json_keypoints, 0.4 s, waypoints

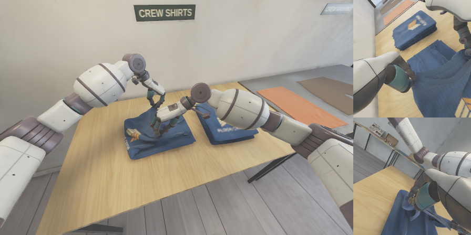R 573 35 144, -6 35 -93, -18 92 36, 0, tips 22 53 151, 30 72 155, 6 67 153. L 776 75 142, -5 24 -97, -19 95 24, 0, tips 21 -55 150, 31 -66 154, 6 -67 153. Base. Head -5 45. Camera 219 -7 589, 70 -6 -71, -9 -100 0
{"right": {"points": [580.2, -7.1, 256.1, 574.7, 26.1, 140.5, 571.0, 44.4, 147.6], "thumb": [22.2, 52.9, 150.7], "index": [29.6, 71.5, 154.5], "middle": [6.4, 67.1, 152.6]}, "left": {"points": [781.3, 46.2, 258.7, 773.9, 84.4, 144.7, 777.7, 65.4, 139.8], "thumb": [21.3, -55.1, 150.2], "index": [31.1, -65.7, 153.6], "middle": [5.9, -66.8, 152.9]}, "base": [0.0, 0.0, 0.000], "head": [-0.089, 0.786]}

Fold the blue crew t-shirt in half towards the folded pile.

{"right": {"points": [594.4, -51.4, 223.3, 586.3, -12.2, 109.7, 582.7, 5.7, 117.9], "thumb": [24.3, 69.4, 143.5], "index": [29.0, 55.1, 148.3], "middle": [6.7, 62.4, 150.4]}, "left": {"points": [791.7, 1.8, 225.4, 783.6, 45.8, 113.6, 787.3, 27.0, 107.8], "thumb": [23.8, -71.1, 143.5], "index": [29.4, -52.0, 147.5], "middle": [6.0, -61.9, 150.8]}, "base": [-0.1, 0.1, 0.000]}
